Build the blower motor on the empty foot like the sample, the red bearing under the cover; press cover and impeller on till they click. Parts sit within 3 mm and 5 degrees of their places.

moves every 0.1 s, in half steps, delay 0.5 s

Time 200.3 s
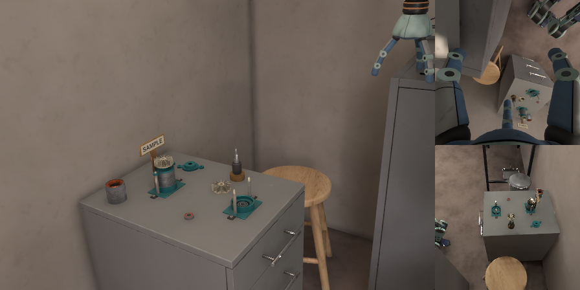C523 R625569521500600501428501430142t500418647i571541647m429541647e633456450

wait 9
R496500500
R480500495
R458502490
R431504485
R411504480
R405504478498500500500
R411504480
R433504485
R458504490
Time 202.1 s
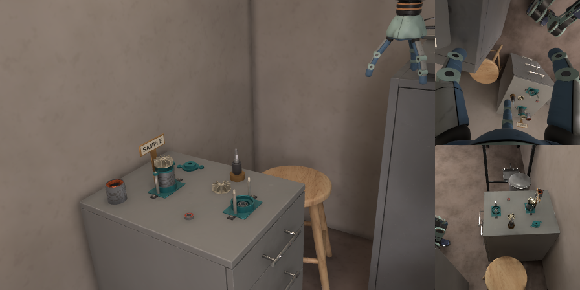C523 R616569519500600501428501431142t500418647i571541647m429541647e631457449

R478502495
hold
hold
hold
B502502500
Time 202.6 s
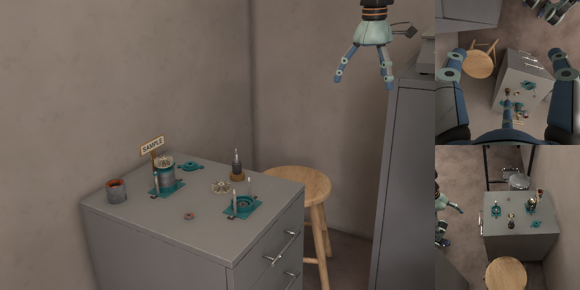C523 R595571515501600500428501431142t500418647i571541647m429541647e625458450

B508506500
B517512500
B526519500
B534525500
R496500500 B540529500
B544533500
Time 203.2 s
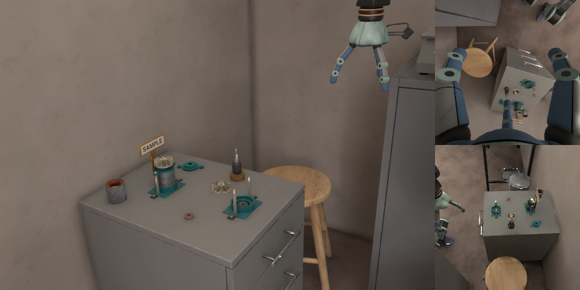C523 R594570515500600500428500431142t500418647i571541647m429541647e624458450

B545534501
B545534501
B544532500
B541530500
B535526500
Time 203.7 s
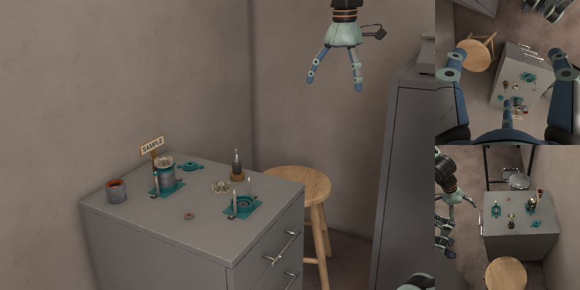C523 R573570518500600500428500431142t500418647i571541647m429541647e601458454

B528521500
B520515500
B511508500
hold
hold
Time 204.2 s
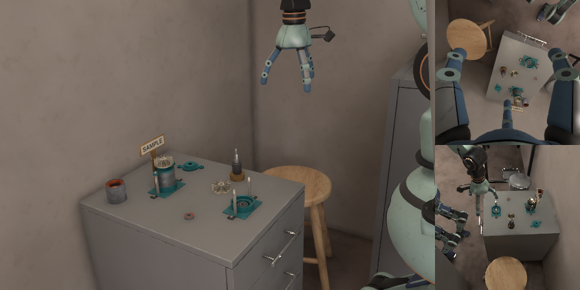C523 R541571523500600500428500430142t500418647i571541647m429541647e572458459

hold
hold
hold
hold
hold
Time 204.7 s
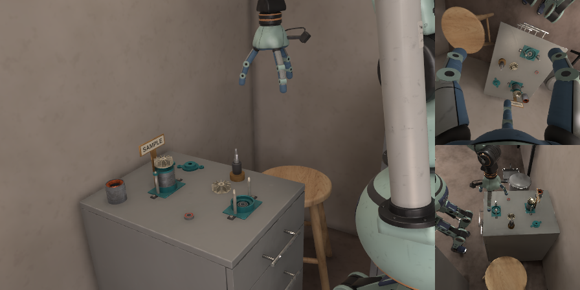C523 R534570524500600500428500430142t500418647i571541647m429541647e565458460

R500502500
R500510500e500508500
R500520500e500520500
R500532500e500532500
R500540500e498538502
R500550500e496542506
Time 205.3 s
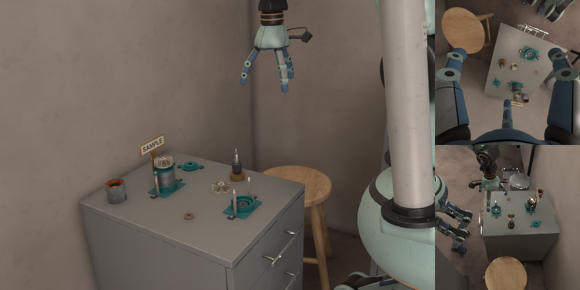C523 R534570524500600500428500430142t500418647i571541647m429541647e565458460

R500550500e496542506
R500544500e498540502
R500540500e498540500
R500540500e498542500
R500542502e496542500
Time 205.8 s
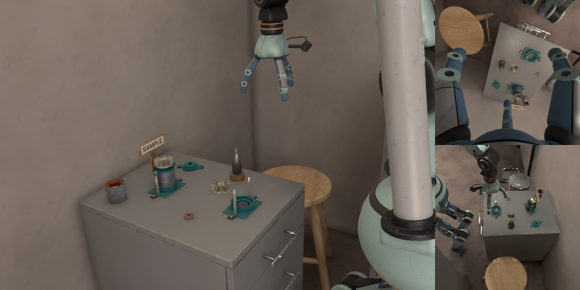C523 R534581524500600500428500430142t500418647i571541647m429541647e564467461

R500540500e496542500
R498540500e496542500
R498540500e496542500
R500538500e496540500
R500538500e496538500
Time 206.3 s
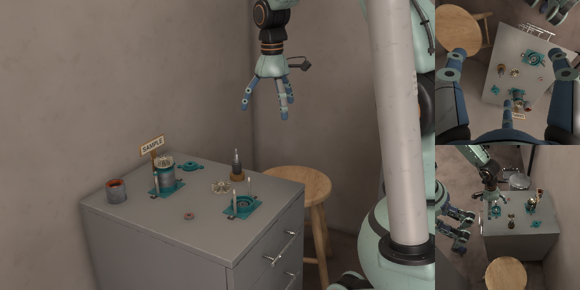C523 R534591525500600500428500430142t500418647i571541647m429541647e564478461

R500536500e496538500
R500536500e496538498
R500534500e498538498
R502536500e498536498
R502534500e498534498
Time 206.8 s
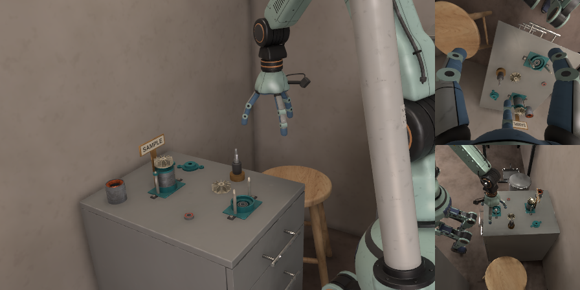C523 R534603525500600500428500430142t500418647i571541647m429541647e563489461

R500524500e500530494
R500514498e500520494
hold
hold
hold
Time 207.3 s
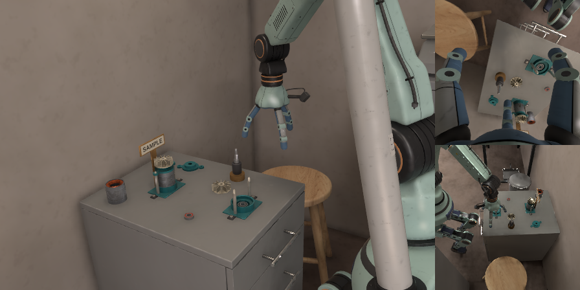C523 R534613525500600500428500430142t500418647i571541647m429541647e562499460

hold
R500482500t500504500i496498500m504498500
R498456500t500512500i490494500m510494500
R494430498t500512500i490494500m510494500
R486412493500498500500t500509499i491495499m509495499
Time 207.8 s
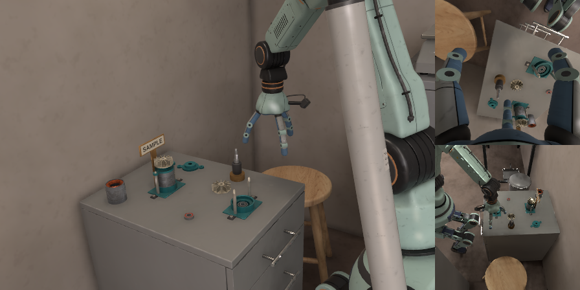C523 R534615524500600500428500430142t500418647i571541647m429541647e562502459

R473406487t500506500i491495500m509495500
R457412478502496500500t500505500i490495500m510495500
R435434467504494502500t500506500i490494500m510494500
R418460457502492502500t500507500i490494500m510494500
R410482452502492502500t500508500i490494500m510494500
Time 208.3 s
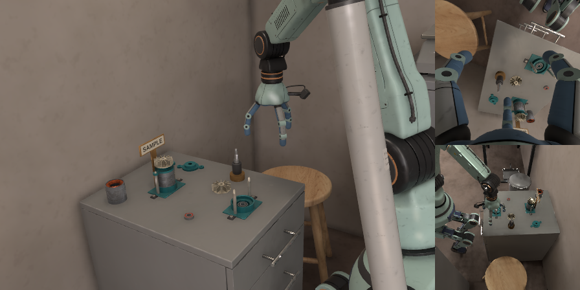C523 R533603524500600500428500430123t500430647i560535647m440535647e565499453

R406496452504492502500t500508500i496498500m504498500
R406502452504490502500t500508500i496498500m504498500
R404502452504490504500t500508500m503498500
R400502456504492504500t500499500i495497499m505497499
R399506464502492504500t500514498i478487495m522487495
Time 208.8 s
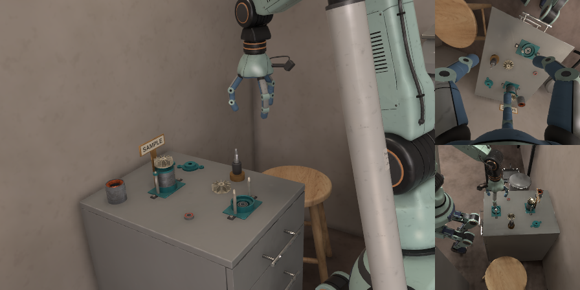C523 R517585515499600503432502427094t500440647i546526647m454526647e567497447

R397508476502490504500t500506499i494496499m506496499
R394510486504490504500t500502500i505503501m494503501
R394512500504490504500
R394514510504492506500
R395518522504492506500i503502500
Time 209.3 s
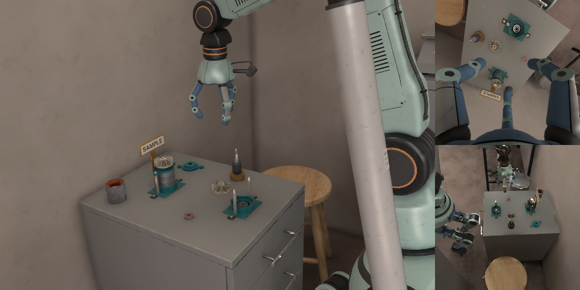C523 R490585503497600507438504421077t500449647i538522646m462522646e559500452

R399518530504490504500
R399520534504490504500
R398520536504492504500
R400524536504492504500
R405534534504492506500
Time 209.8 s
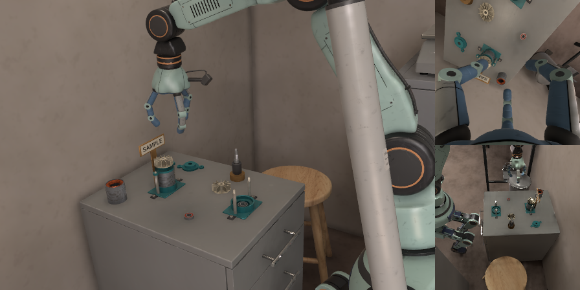C523 R461588502493599510445505417075t500454646i539522647m461522647e539511459

R417556531504492506500
R435578525504494504500
R453594518
R469600513502498502500
R482600509
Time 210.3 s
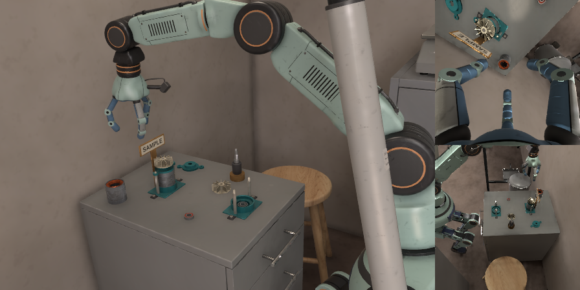C523 R433594511490599512452506412076t500454647i540523646m460523647e515537466

R490592506
R494568502
R498544500
R500522500
hold
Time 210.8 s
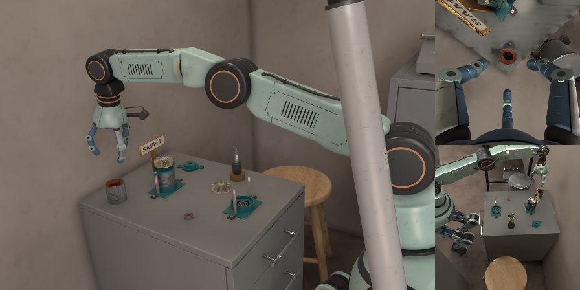C523 R419617516488598514456507411076t500454647i540523646m460523647e504560470

R500500500
hold
hold
hold
hold
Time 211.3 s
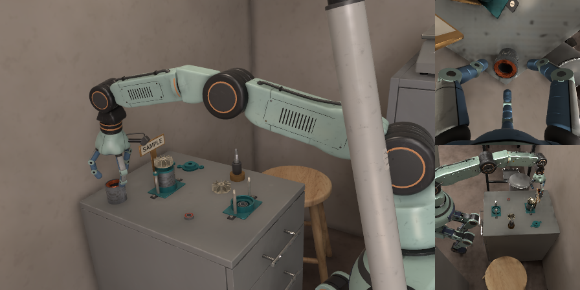C523 R418631516487598514456507411076t500454647i540523646m460523647e504562470

R494506506498498504500
R490512512496498510500
R489528514496498510500
R492542510496500508500
R494550506
R496544502
R498532500
R500522500
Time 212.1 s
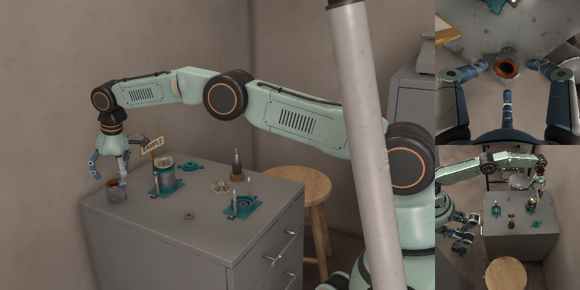C523 R416634518482598511456503410076t500454647i540523646m460523647e504564472

R502512500
hold
hold
hold
hold
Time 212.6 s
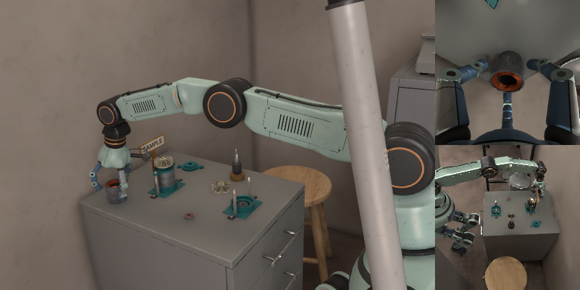C523 R415644519481598510456501410076t500454647i540523646m460523647e503569473

Rt500508494i490494488m510494488
Rt500512489
Rt500513488i490494489m511494489
Rt500505494i498499497m500501500
Rt500505501i493496499m507496499
Rt500515499i479488491m521488490
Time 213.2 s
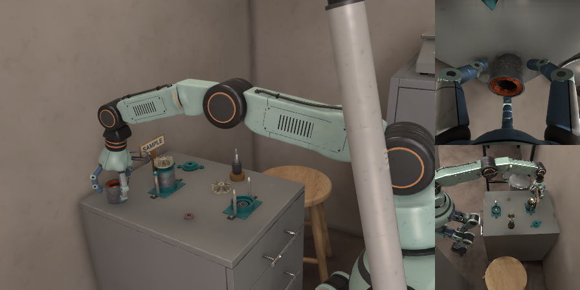C523 R415645519481598510456501410069t500456645i536521644m463521644e503569473

Rt500526491i468481479m532481477
Rt500530486i466480475m534480474
hold
Rm532482478
hold
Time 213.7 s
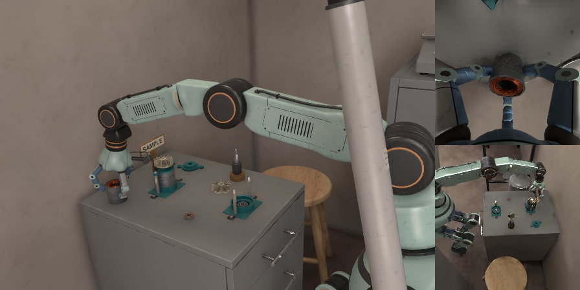C523 R415645519481598510456501410052t500466639i529517636m471517636e503569473

Ri465481474
R498500500
hold
hold
R500480500
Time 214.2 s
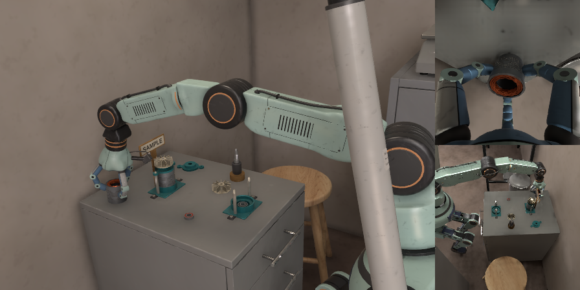C523 R415644519481598511456501410051t500466640i530517636m472516635e503569473

R500454500
R502422500
R504400500
R508388498
R512388496500502500500
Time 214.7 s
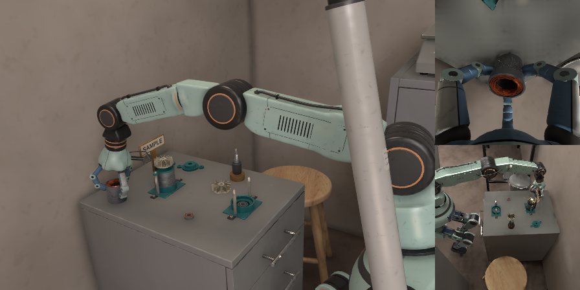C523 R415643519481598510456501410050t500466640i530517636m473516635e503569473

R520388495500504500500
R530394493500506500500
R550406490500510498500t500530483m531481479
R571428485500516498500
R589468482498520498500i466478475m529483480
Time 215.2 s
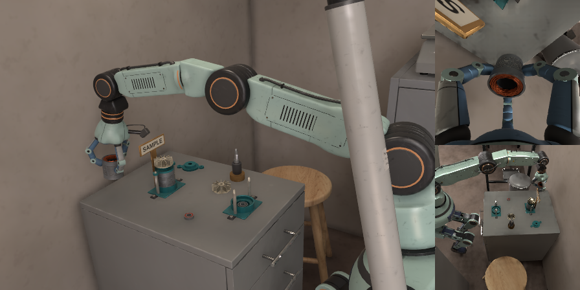C523 R417618518481598511456501410050t500466640i530517636m473516635e506558472

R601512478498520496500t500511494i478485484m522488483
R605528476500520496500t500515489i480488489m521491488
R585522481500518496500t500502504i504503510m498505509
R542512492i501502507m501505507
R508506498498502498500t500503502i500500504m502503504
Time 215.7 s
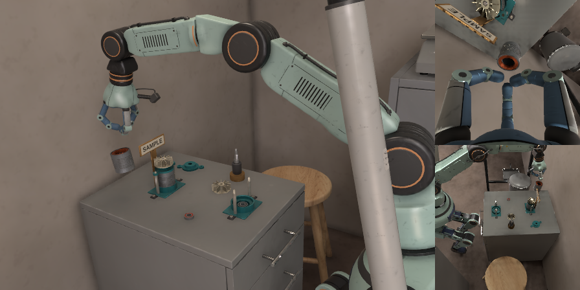C523 R432597515482598513445501416001t500490628i506504622m493501622e520531467

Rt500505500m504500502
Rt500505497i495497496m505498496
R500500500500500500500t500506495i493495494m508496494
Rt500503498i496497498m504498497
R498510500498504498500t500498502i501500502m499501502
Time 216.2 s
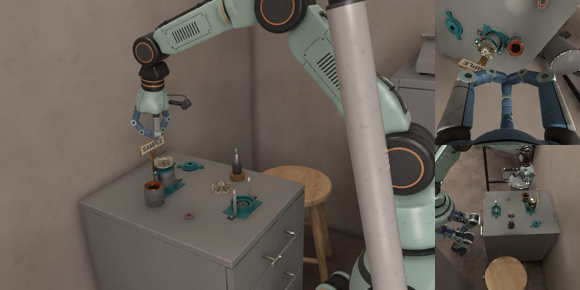C523 R449602511485598514436502423001t500491633i506504632m492504633e533517463

R496524498496510496500t500482510i516509510m485509510
R494542496494520494500t500468512i530517513m471517513
R490556496492526494500t500467509i531517510m470517510
R488568496490530492500t500479504
R490574494488532492500i509505501
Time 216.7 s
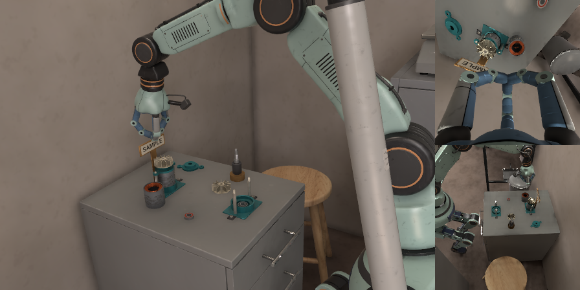C523 R449602511486598514435501424000t500492634i506504633m493504634e532518464

R490570494488532494500m497502500
R490564496488530494500
R492552498490524496500
R496534498494516498500
R498518498496508500500
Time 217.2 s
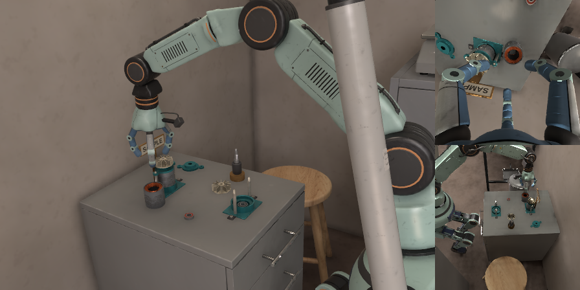C523 R447618510496600508418501442073t500455647i539522646m461522646e523528467

hold
hold
hold
hold
R500516498
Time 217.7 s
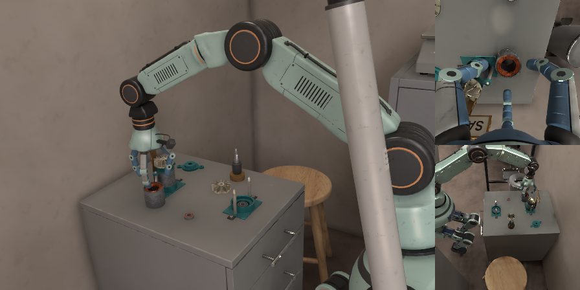C523 R445630509500600500409500459075t500454647i539522646m460522646e517537471

R500536498
R500548498
R500550500
R502540500
R502526500
R500512500
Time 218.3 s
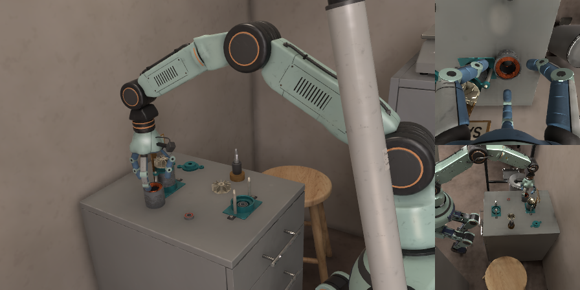C523 R445634509500600500409500459075t500454647i539522646m460522646e516538471

hold
hold
R500500500
hold
hold
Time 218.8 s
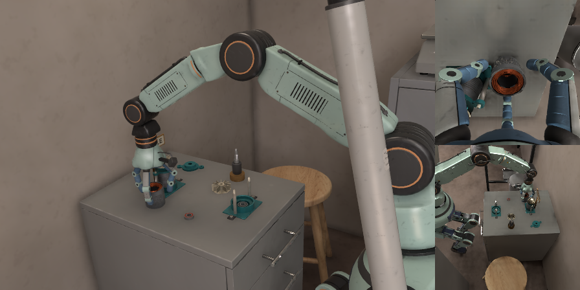C523 R445643508500600500409500459075t500454647i539522646m460522646e514542472

R500500498t500508494i490494488m510494488
R502500498t500512489
R502500498t500513488i490494489m510494489
Rt500504494i496498495m499501501
Rt500504501i494497498m507496498
Rt500514499i481489491m522487489
Rt500526491i470483480m533481476
Rt500531486i468482477m534480474
Rt500531484i468484478m533481475
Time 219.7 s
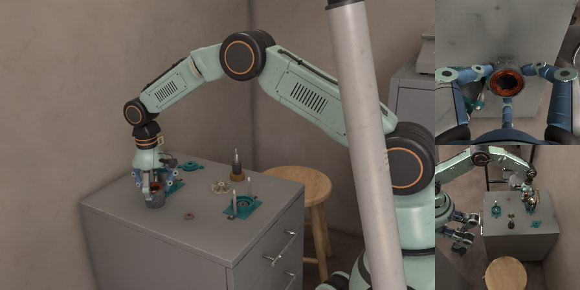C523 R446644508500600500409500459054t500465636i529517635m469518635e515542472

Ri469484479
R500496500t500530484i469484480m533480476
R506482498
R516466497
R544458494
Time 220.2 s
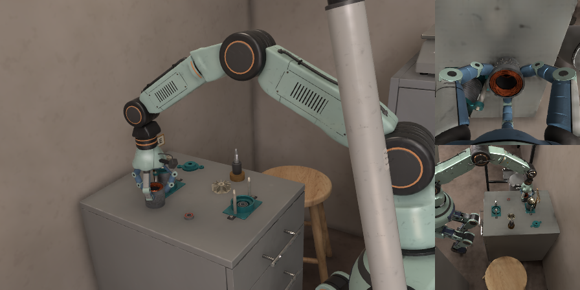C523 R446643508500600500409500459050t500466640i528515634m471517635e515542472

R571456489
R589458486t500530483i470483480m534480474
R595460484
R595462482500498498500
R595464482
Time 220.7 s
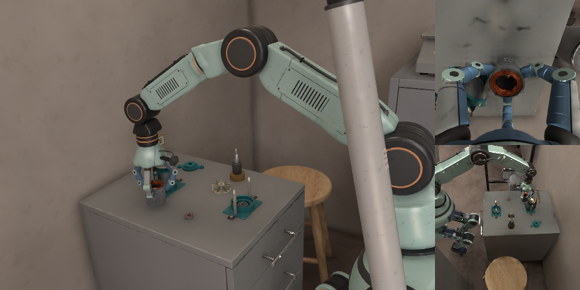C523 R448639508500600500409500459050t500466640i527516634m470517636e519536471

R595464484
R595462484
R595462484
R593466484498498500500
R587474484
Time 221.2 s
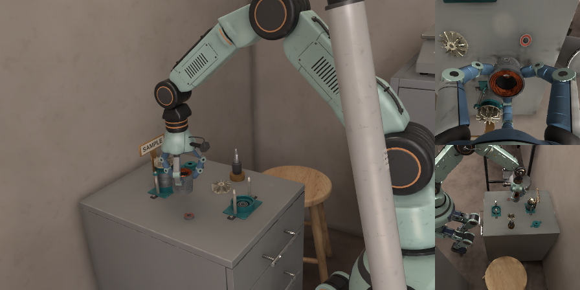C523 R473629503500600501409500458050t500466640i527515634m471517636e536516465

R579482485t500531482i470483481
R556498490
R530512495500500498500
R510512500
R502502500
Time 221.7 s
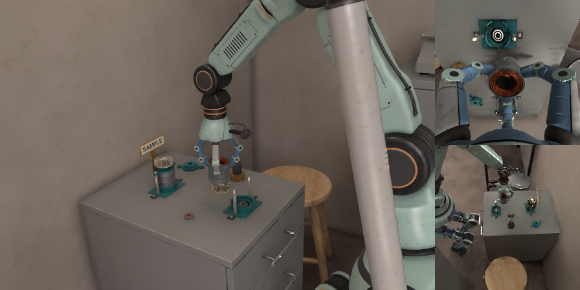C523 R498621498499600500410499457050t500466640i527515634m471517636e555503456

hold
hold
hold
hold
Rt500531481i470483482m533479475
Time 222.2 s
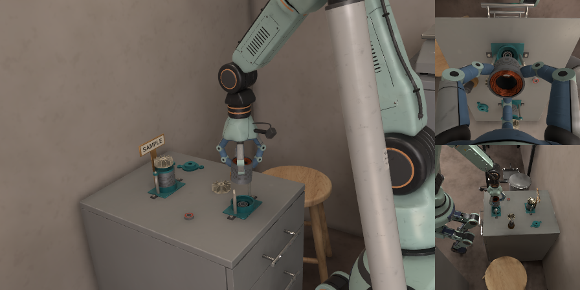C523 R509622497500600500410500457050t500466640i527515634m471517636e559501454

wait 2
R498508500498500494500
R496520498498500490500
R496536498498500488500
R496548500498500490500
R498552500
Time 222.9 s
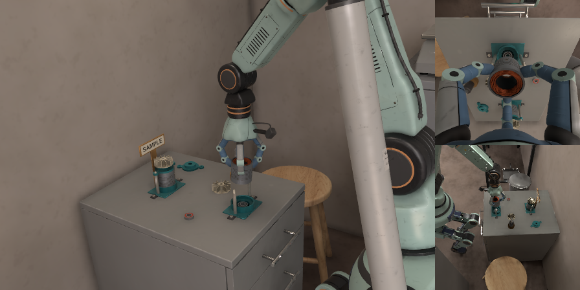C523 R509622497500600500410500457050t500466640i527516635m470517636e559501454

R500548498
R502536498500500500500
R500524500
R500516500
R500514500
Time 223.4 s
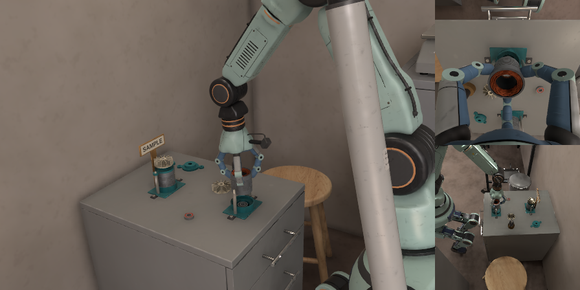C523 R508634496508600498410507457050t500466640i527516635m470517636e549507461

hold
Rt500531480i470483482
hold
hold
R500500500t500518491i484490493m520488490
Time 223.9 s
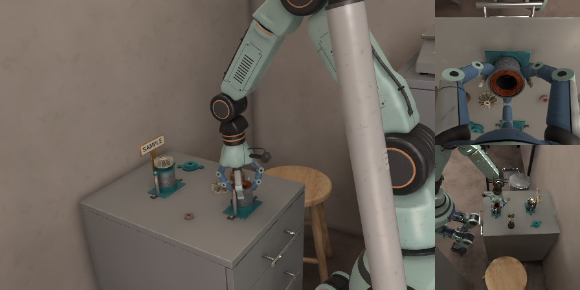C523 R508641496509600498410507457050t500466640i527516635m470517636e545510464

Rt500499500i499499500m501500500
Rt500497503i501500503m499501503
Rt500496505i502502506m497502506
R500500500t500496504i504503507m496502507
Rt500497501i506503506m496502505
